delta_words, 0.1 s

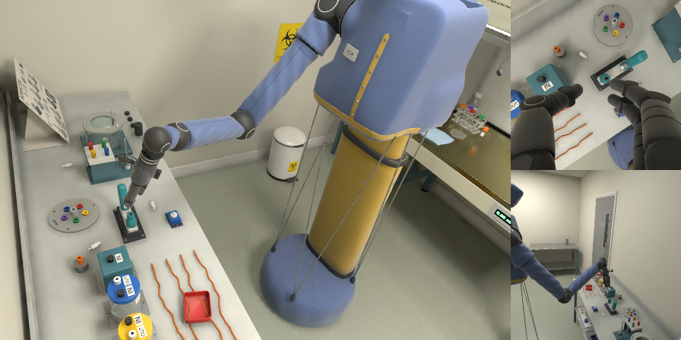R -283 897 921, -33 94 7, 13 -3 99, 45, tips 0 -34 177, 15 33 178, -15 33 178. Base. Camera 1137, 8 62 78, 99 -14 0

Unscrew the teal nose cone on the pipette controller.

R left 17 down 27 away 15 tipnear 6 cw 21 tipright 5 close 1t500500500i500500500m500500500 B500500500
